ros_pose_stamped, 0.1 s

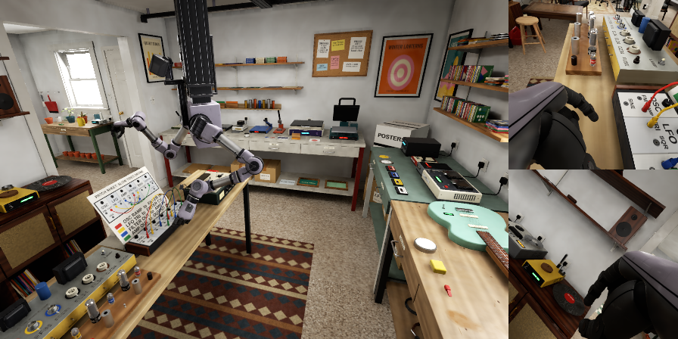R 563 -397 1259, 44 -21 -87, 83 -27 48, 7, tips 15 31 124, 22 62 125, 5 44 74, -11 40 66, -27 38 60. L 249 358 935, 46 -40 -79, -40 -89 22, 44, tips 15 -6 125, 24 -87 125, 5 -43 74, -11 -40 66, -27 -38 59. Base. Camera 221 1545 1678, -31 -87 -38, -94 35 -3
right_pose: {position: {x: 0.5630, y: -0.3968, z: 1.2589}, orientation: {x: 0.788, y: 0.562, z: 0.123, w: 0.219}}
right_gripper: {position: 0.0069}
right_thumb: {thumb_x: 0.0149, thumb_y: 0.0310, thumb_z: 0.1243}
right_index: {index_x: 0.0218, index_y: 0.0622, index_z: 0.1255}
right_middle: {middle_x: 0.0050, middle_y: 0.0438, middle_z: 0.0743}
right_ring: {ring_x: -0.0113, ring_y: 0.0403, ring_z: 0.0658}
right_little: {little_x: -0.0271, little_y: 0.0379, little_z: 0.0598}
left_pose: {position: {x: 0.2495, y: 0.3582, z: 0.9351}, orientation: {x: 0.932, y: -0.163, z: 0.277, w: 0.169}}
left_gripper: {position: 0.0443}
left_thumb: {thumb_x: 0.0148, thumb_y: -0.0060, thumb_z: 0.1247}
left_index: {index_x: 0.0242, index_y: -0.0872, index_z: 0.1255}
left_middle: {middle_x: 0.0050, middle_y: -0.0432, middle_z: 0.0742}
left_ring: {ring_x: -0.0113, ring_y: -0.0402, ring_z: 0.0657}
left_little: {little_x: -0.0271, little_y: -0.0380, little_z: 0.0592}
base: {forward: 0.0000, left: 0.0000, turn_left: 0.000}

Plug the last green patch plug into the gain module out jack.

right_pose: {position: {x: 0.5630, y: -0.3965, z: 1.2586}, orientation: {x: 0.788, y: 0.562, z: 0.123, w: 0.219}}
right_gripper: {position: 0.0072}
right_thumb: {thumb_x: 0.0149, thumb_y: 0.0312, thumb_z: 0.1243}
right_index: {index_x: 0.0217, index_y: 0.0622, index_z: 0.1255}
right_middle: {middle_x: 0.0050, middle_y: 0.0438, middle_z: 0.0744}
right_ring: {ring_x: -0.0115, ring_y: 0.0407, ring_z: 0.0659}
right_little: {little_x: -0.0274, little_y: 0.0379, little_z: 0.0590}
left_pose: {position: {x: 0.2358, y: 0.3716, z: 0.9429}, orientation: {x: 0.942, y: -0.061, z: 0.302, w: 0.132}}
left_gripper: {position: 0.0442}
left_thumb: {thumb_x: 0.0149, thumb_y: -0.0058, thumb_z: 0.1247}
left_index: {index_x: 0.0242, index_y: -0.0875, index_z: 0.1255}
left_middle: {middle_x: 0.0050, middle_y: -0.0432, middle_z: 0.0743}
left_ring: {ring_x: -0.0115, ring_y: -0.0399, ring_z: 0.0655}
left_little: {little_x: -0.0274, little_y: -0.0380, little_z: 0.0587}
base: {forward: -0.0001, left: 0.0002, turn_left: 0.000}
